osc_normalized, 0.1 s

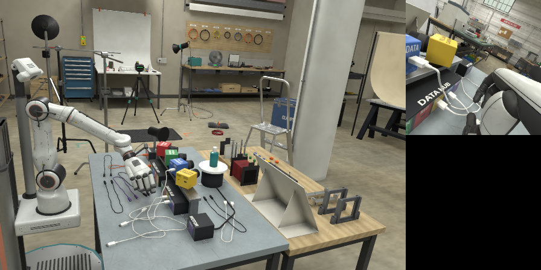R 509 -258 77, 25 -19 -95, 17 -96 24, 14, tips 24 41 155, 25 92 156, 9 62 105, -14 57 94, -30 55 84. Base. Camera 191 -1573 836, 38 87 -31, 92 -38 8

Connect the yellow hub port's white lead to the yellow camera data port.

[-0.035, -0.014, 0.002, 0.032, 0.042, 0.086, 0.79, 0.000, 0.000, 0.000, 0.000, 0.000, 0.000, 0.000, 0.000, 0.000, 0.000, 0.000, 0.000, 0.000, 0.000, 0.000, 0.000, 0.000, 0.000]
